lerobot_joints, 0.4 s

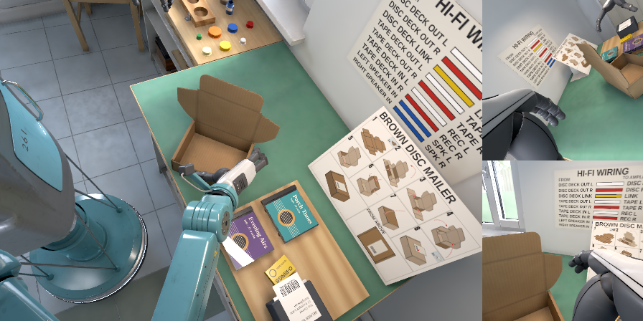R joints 65 71 -75 120 52 -28 79, 488 -196 1017, 9 66 -75, 100 -6 7, 96, tips 15 -29 113, 21 122 113, 4 123 114. L joints 68 74 -60 103 101 -51 -24, 502 318 1061, 13 -13 -98, -70 69 -18, 80, tips 15 1 125, 21 -94 126, 4 -94 126. Torso joints 349. Base. Camera 289 -439 1660, 32 32 -89, 87 -47 14
{"right_j1.pos": 64.5, "right_j2.pos": 71.3, "right_j3.pos": -75.3, "right_j4.pos": 119.9, "right_j5.pos": 52.0, "right_j6.pos": -28.0, "right_j7.pos": 79.2, "right_grip.pos": 100, "right_thumb_x.pos": 15.2, "right_thumb_y.pos": -28.9, "right_thumb_z.pos": 113.2, "right_index_x.pos": 21.4, "right_index_y.pos": 122.3, "right_index_z.pos": 113.2, "right_middle_x.pos": 3.9, "right_middle_y.pos": 122.8, "right_middle_z.pos": 114.2, "left_j1.pos": 68.4, "left_j2.pos": 74.3, "left_j3.pos": -60.2, "left_j4.pos": 103.2, "left_j5.pos": 101.1, "left_j6.pos": -50.6, "left_j7.pos": -23.5, "left_grip.pos": 83, "left_thumb_x.pos": 14.9, "left_thumb_y.pos": 0.8, "left_thumb_z.pos": 124.5, "left_index_x.pos": 21.2, "left_index_y.pos": -94.1, "left_index_z.pos": 125.9, "left_middle_x.pos": 3.7, "left_middle_y.pos": -94.1, "left_middle_z.pos": 125.8, "t1.pos": 348.8, "forward.pos": 0.0, "left.pos": 0.0, "turn_left.pos": 0.0}

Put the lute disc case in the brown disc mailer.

{"right_j1.pos": 64.3, "right_j2.pos": 71.5, "right_j3.pos": -75.4, "right_j4.pos": 119.6, "right_j5.pos": 52.3, "right_j6.pos": -27.0, "right_j7.pos": 79.0, "right_grip.pos": 100, "right_thumb_x.pos": 15.2, "right_thumb_y.pos": -29.1, "right_thumb_z.pos": 112.5, "right_index_x.pos": 21.3, "right_index_y.pos": 122.4, "right_index_z.pos": 113.2, "right_middle_x.pos": 3.9, "right_middle_y.pos": 122.8, "right_middle_z.pos": 114.1, "left_j1.pos": 68.4, "left_j2.pos": 74.3, "left_j3.pos": -60.2, "left_j4.pos": 103.3, "left_j5.pos": 100.9, "left_j6.pos": -50.7, "left_j7.pos": -23.2, "left_grip.pos": 83, "left_thumb_x.pos": 15.0, "left_thumb_y.pos": 0.7, "left_thumb_z.pos": 124.5, "left_index_x.pos": 21.1, "left_index_y.pos": -94.3, "left_index_z.pos": 125.9, "left_middle_x.pos": 3.7, "left_middle_y.pos": -94.4, "left_middle_z.pos": 125.8, "t1.pos": 348.8, "forward.pos": 1.1, "left.pos": -48.8, "turn_left.pos": -0.1}
